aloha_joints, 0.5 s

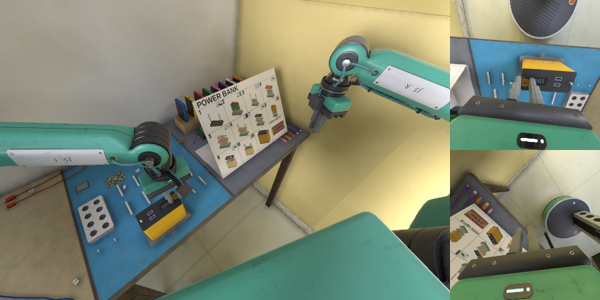R joints 105 83 -91 120 -81 101 -44, 437 -438 212, 0 0 -100, -99 14 0, 11. L joints 99 24 -101 124 -87 80 115, 406 29 110, 0 0 -100, -27 96 0, 18. Torso joints 591. Base. Camera 130 -29 560, 65 -23 -73, -33 -94 0
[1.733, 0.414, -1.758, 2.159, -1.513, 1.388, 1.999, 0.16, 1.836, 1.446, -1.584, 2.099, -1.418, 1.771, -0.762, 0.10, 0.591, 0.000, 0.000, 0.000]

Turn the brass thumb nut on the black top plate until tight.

[1.715, 0.419, -1.738, 2.158, -1.518, 1.410, 0.894, 0.00, 1.838, 1.445, -1.582, 2.099, -1.416, 1.774, -0.761, 0.10, 0.589, 0.000, 0.000, 0.000]
